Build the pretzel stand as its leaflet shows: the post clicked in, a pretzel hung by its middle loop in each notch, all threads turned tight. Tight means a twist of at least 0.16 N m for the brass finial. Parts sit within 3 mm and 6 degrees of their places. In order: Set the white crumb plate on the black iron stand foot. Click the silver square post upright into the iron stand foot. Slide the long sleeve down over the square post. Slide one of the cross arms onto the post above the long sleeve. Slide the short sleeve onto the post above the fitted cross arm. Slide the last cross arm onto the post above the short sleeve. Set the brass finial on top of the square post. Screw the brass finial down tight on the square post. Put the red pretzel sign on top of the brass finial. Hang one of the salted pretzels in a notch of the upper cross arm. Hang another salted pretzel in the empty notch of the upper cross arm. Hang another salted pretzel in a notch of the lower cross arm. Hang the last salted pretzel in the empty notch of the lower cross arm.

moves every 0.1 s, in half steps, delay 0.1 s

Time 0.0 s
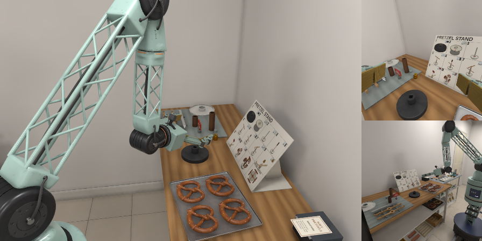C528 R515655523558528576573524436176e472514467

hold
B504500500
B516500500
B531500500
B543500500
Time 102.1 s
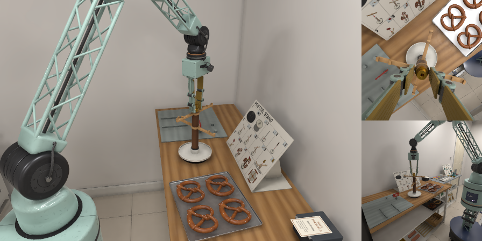C528 R517642554500600500450500414042e455489480

R500500500500420500500
R500500500500420500500
R500500500500420500500
R500500500500420500500
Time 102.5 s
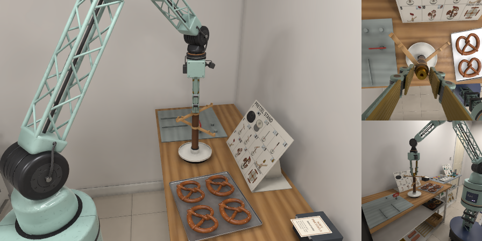C528 R517642554500600500509500400042e455489480

R500500500500422500500
R500500500500432500500
R500500500500460500500
hold
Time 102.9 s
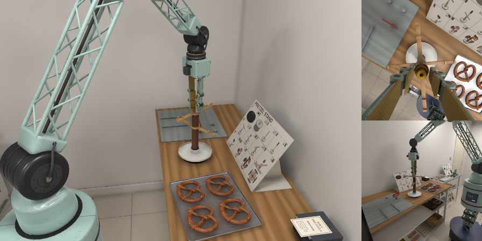C528 R517642554500600500559499419042e455489480

hold
R501500502501502502460
R500500500501502502460
R500500500500500500460
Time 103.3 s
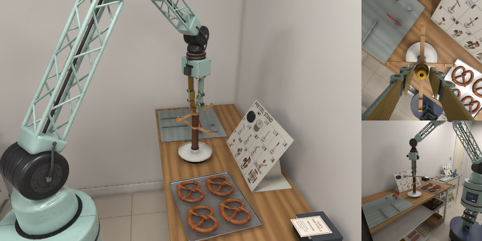C528 R517642554500600500561500420042e455490480

hold
R500500500500500500467
hold
hold
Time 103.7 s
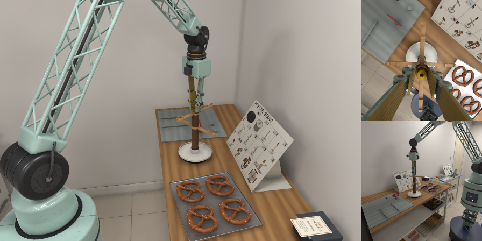C528 R517642554500600500561500421031e455489480

hold
R500500500500534500500
R500500500500570500500
R500500500500582500500
R500500500500580500500
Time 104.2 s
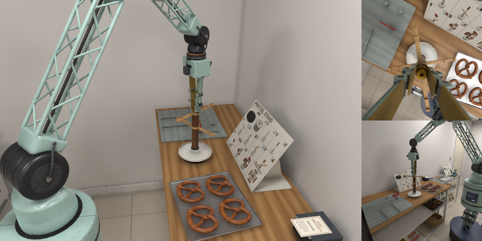C528 R517642554500600500531500405031e455489480

R500500500500580500500
R500500500500580500500
R500500500500580500500
R501500502500580500500
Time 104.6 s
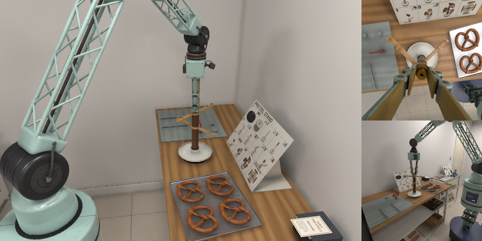C528 R517642554500600500470500405031e455489480

R501500502500580500500
R501500502500580500500
R501500502500580500500
R501500502500582500500
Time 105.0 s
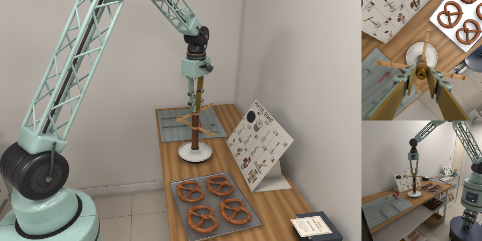C528 R517642554500600500421500439031e455489480

R501500502500582500500
R501500502500580500500
R501500502500580500500
R501500502500580500500
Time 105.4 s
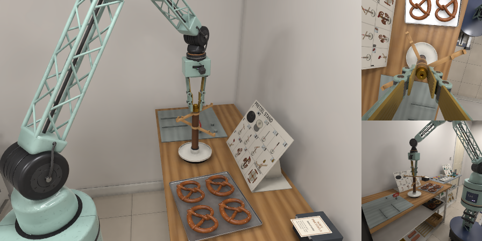C528 R517642554500600500400500497031e455489480

R501500502500580500500
R501500502500580500500
R503500501500582500500
R503500501500582500500
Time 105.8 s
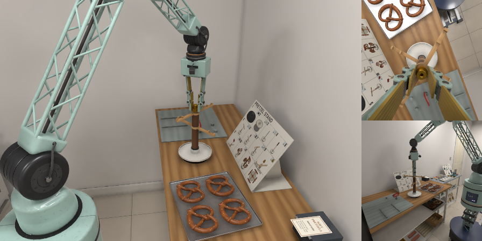C528 R517642554500600500417500555031e455489480

R503500501500580500500
R501500502500580500500
R503500501500580500500
R503500501500580500500
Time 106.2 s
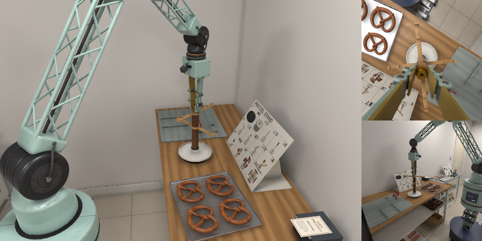C528 R517642554500600500465500594031e455489480

R503500501500580500500
R503500501500580500500
R503500501500580500500
R503500501500580500500
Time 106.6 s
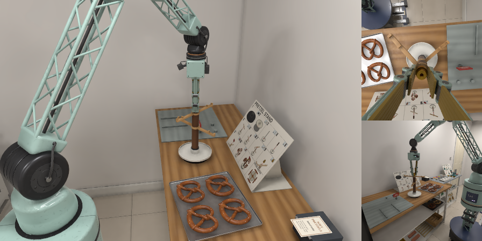C528 R517642554500600500525500597031e455490480

R503500501500580500500
R502500499500582500500
R502500499500580500500
R502500499500580500500
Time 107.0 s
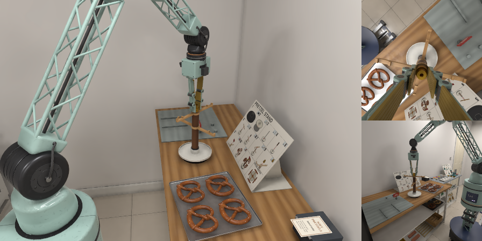C528 R517642554500600500577500564031e455490480

R502500499500580500500
R502500499500580500500
R502500499500580500500
R502500499500582500500
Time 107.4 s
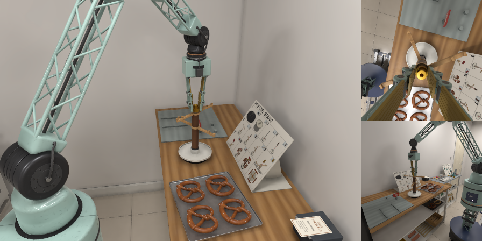C528 R517642554500600500600500508031e455490480

R502500499500580500500
R500500500500570500511
R500500500500538500500
R502500499500512500500
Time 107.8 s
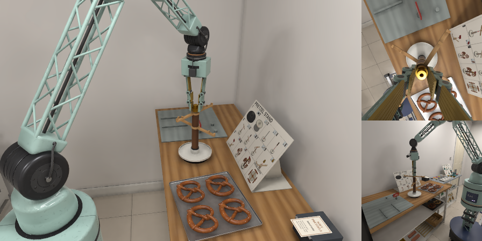C528 R517642554500600500589500455033e455489480

hold
R500500500
hold
hold
R500500500500464500500
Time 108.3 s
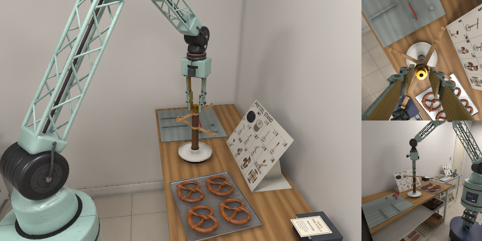C528 R517642554500600500588500453042e455489480

R500500500500430500500
R500500500500418500500
R500500500500420500500
R500500500500420500500
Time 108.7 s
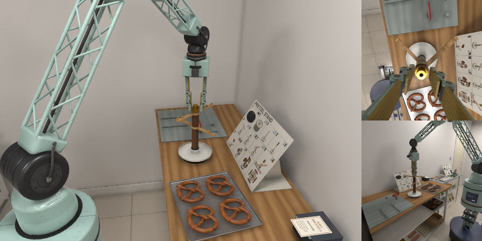C528 R517642554500600500600500501042e455490480

R500500500500420500500
R500500500500420500500
R500500500500420500500
R500500500500420500500
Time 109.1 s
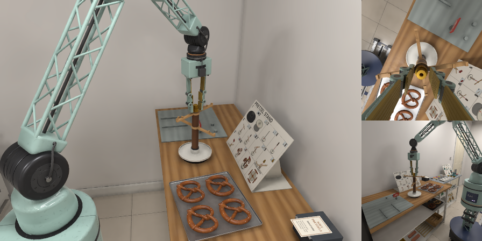C528 R517642554500600500581500558042e455490480

R500500500500420500500
R500500500500420500500
R500500500500420500500
R500500500500420500500
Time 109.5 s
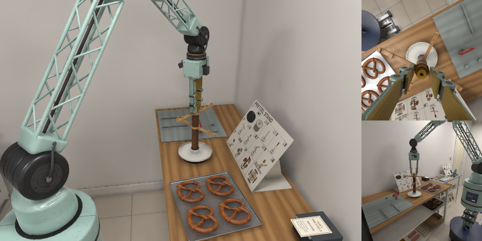C528 R517642554500600500532500595042e455490480

R500500500500420500500
R500500500500420500500
R500500500500420500500
R500500500500418500500
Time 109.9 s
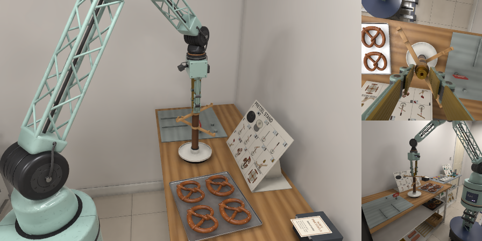C528 R517642554500600500472500596042e455490480

R500500500500420500500
R500500500500420500500
R500500500500420500500
R500500500500420500500
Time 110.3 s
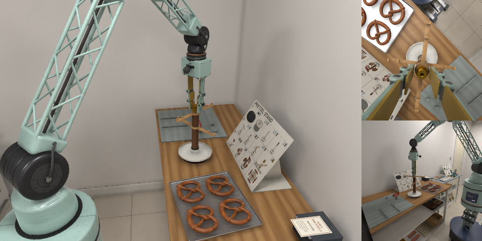C528 R517642554500600500421500561042e455489480

R500500500500420500500
R500500500500420500500
R500500500500420500500
R500500500500420500500
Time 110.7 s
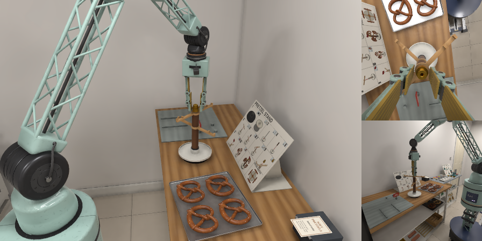C528 R517642554500600500400500504042e455490480

R500500500500420500500
R500500500500420500500
R500500500500420500500
R500500500500420500500
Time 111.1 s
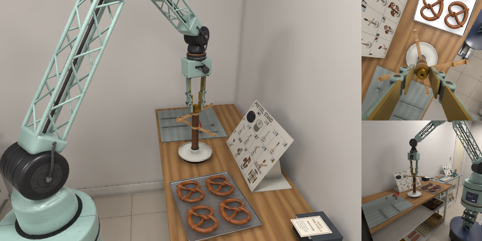C528 R517642554500600500416500446042e455490480

R500500500500420500500
R500500500500420500500
R500500500500420500500
R500500500500418500500
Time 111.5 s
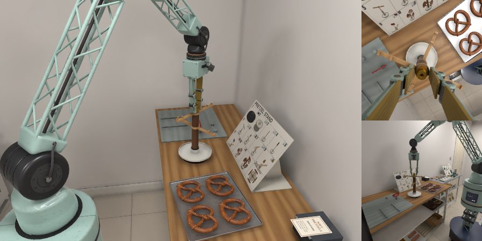C528 R517642554500600500463500407042e455490480

R500500500500420500500
R500500500500420500500
R500500500500420500500
R500500500500420500500
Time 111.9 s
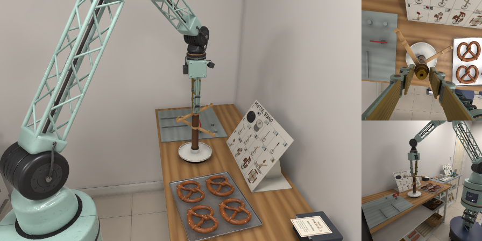C528 R517642554500600500524500403042e455490480

R500500500500430500500
R500500500500460500500
hold
hold
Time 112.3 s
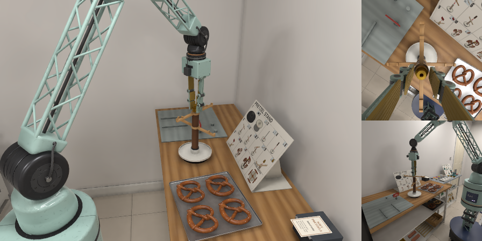C528 R517642554500600500561500421042e455490480

R500500500500502500460
R500500500500502500460
R500500500500500500460
hold
hold
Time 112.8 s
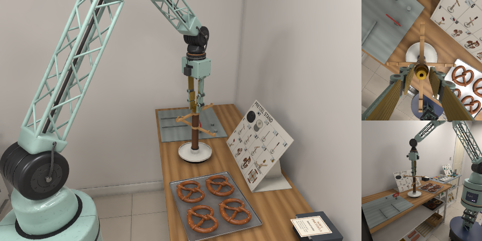C528 R517642554500600500560500420036e455490480

R501500502500500500464
hold
hold
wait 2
R500500500500534500500
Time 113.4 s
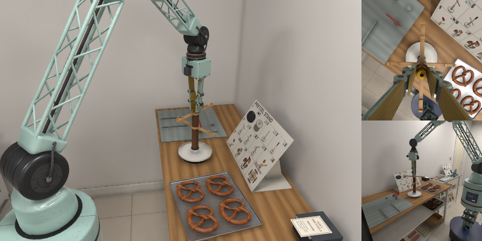C528 R517642554500600500560500420031e455490480

R500500500500570500500
R500500500500580500500
R500500500500580500500
R500500500500580500500
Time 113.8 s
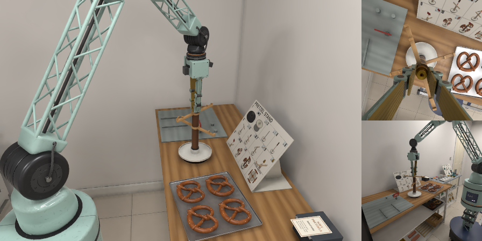C528 R517642554500600500516500401031e455490480

R500500500500580500500
R500500500500580500500
R500500500500580500500
R500500500500580500500
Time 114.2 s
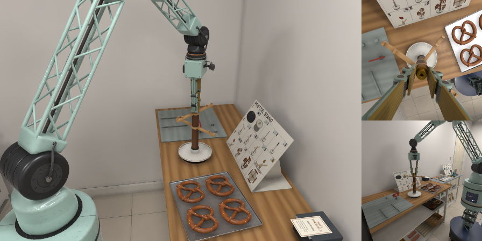C528 R517642554500600500456500410031e455490480

R501500502500582500500
R501500502500580500500
R501500502500580500500
R501500502500580500500
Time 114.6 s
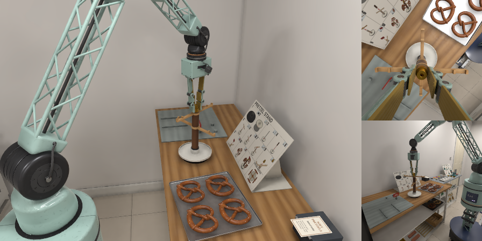C528 R517642554500600500412499453031e455490480

R501500502500580500500
R501500502499580498500
R501500502499580498500
R501500502500580500500
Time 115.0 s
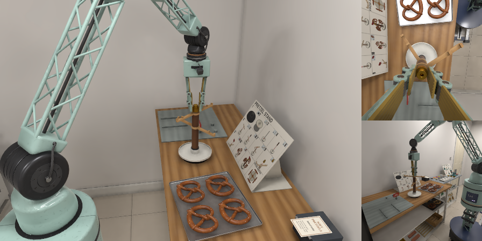C528 R517642554500600500401500512031e455490480

R503500501502580499500
R503500501499580498500
R501500502499580498500
R501500502500580500500
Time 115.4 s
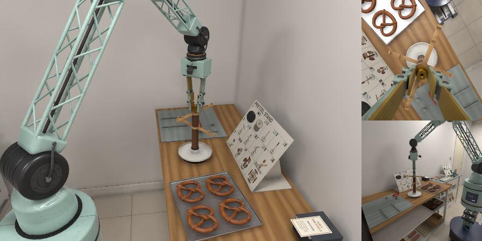C528 R517643554499600500426500567031e455490480

R503500501499580498500
R503500501499582498500
R503500501499580498500
R503500501499580498500
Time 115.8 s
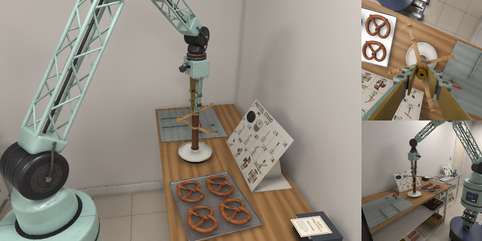C528 R517643554499600500479500598031e455490480

R503500501499580498500
R503500501499580498500
R503500501500580500500
R503500501500580500500
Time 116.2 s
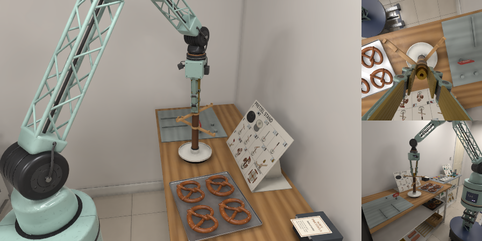C528 R517643554500600500539500592031e455490480

R502500499500580500500
R502500499500580500500
R502500499500580500500
R503500501498580501500
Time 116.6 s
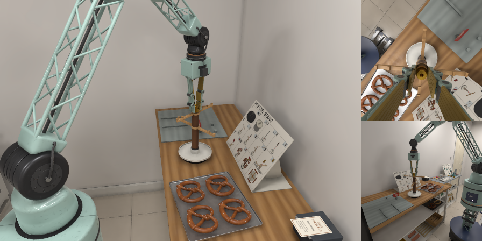C528 R517643554500600500585500552031e455489480

R502500499498580501500
R502500499500582500500
R502500499500580500500
R502500499500580500500
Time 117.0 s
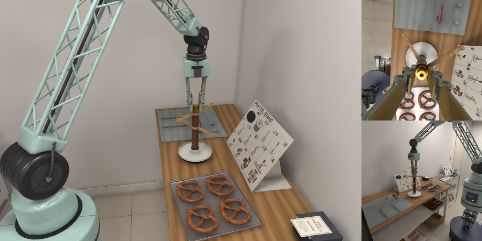C528 R517643554500600500600500493031e455490480

R500500500500570500511
R500500500500540500500
hold
hold
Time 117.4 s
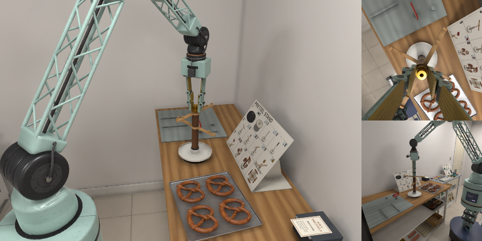C528 R517643554500600500589500454031e455490480

hold
hold
hold
hold
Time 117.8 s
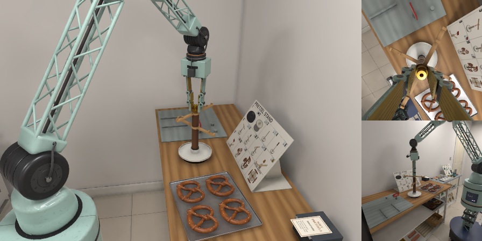C528 R517643554500600500589500455043e455490480

hold
hold
R500500500500466500500
R500500500500432500500
R500500500500420500500
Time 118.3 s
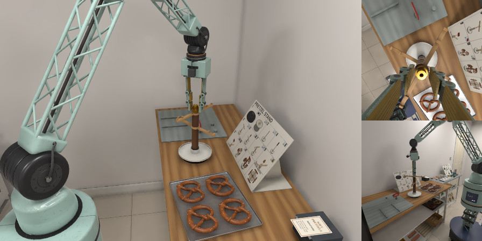C528 R517643554500600500596500471042e455490480

R500500500500420500500
R500500500500420500500
R500500500500418500500
R500500500500420500500
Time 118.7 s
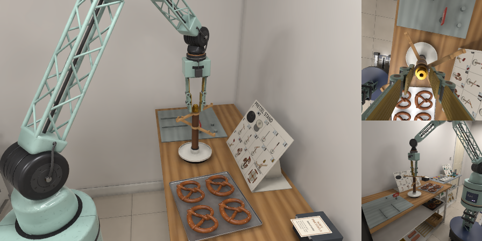C528 R517643554500600500595500532042e455490480

R500500500500420500500
R500500500500420500500
R500500500500420500500
R500500500500420500500
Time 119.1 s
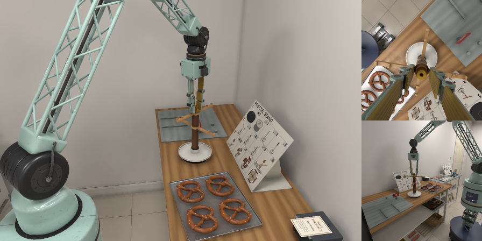C528 R517643554500600500559500581042e455490480

R500500500500420500500
R500500500500420500500
R500500500500420500500
R500500500500420500500
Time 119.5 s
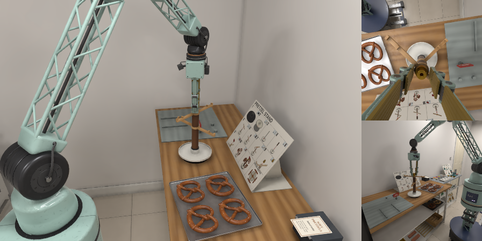C528 R517643554500600500501500600042e455490480

R500500500500420500500
R502500499500420500500
R502500499500420500500
R500500500500420500500
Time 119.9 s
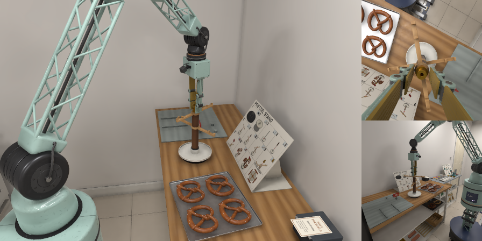C528 R517643554500600500443500582042e455490480

R498500501500420500500
R500500500500420500500
R500500500500420500500
R500500500500420500500
